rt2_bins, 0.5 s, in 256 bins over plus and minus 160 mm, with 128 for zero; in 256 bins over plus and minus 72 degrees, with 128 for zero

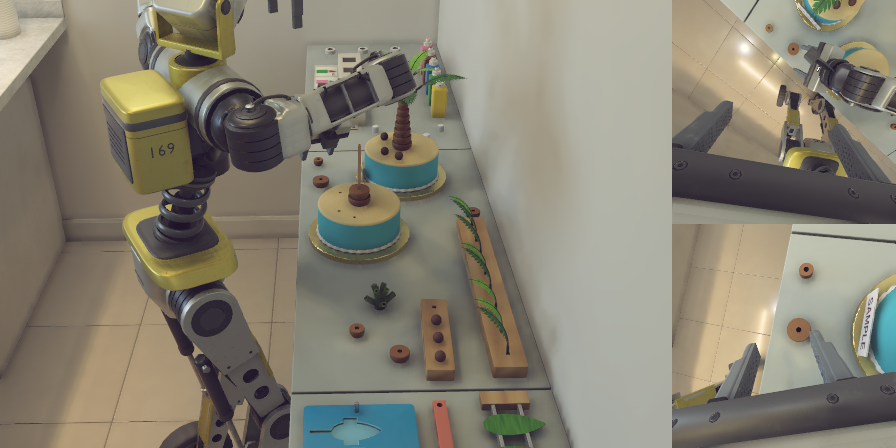R 374 194 109, 4 50 -87, 100 -10 -1, 57. L 327 237 435, 0 0 -100, 0 -100 0, 110. Base. Camera -407 -1336 1001, 40 74 -54, 88 -48 -1

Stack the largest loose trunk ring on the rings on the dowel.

0 142 144 91 124 128 121 123 128 128 128 128 128 128 0 128 128 128
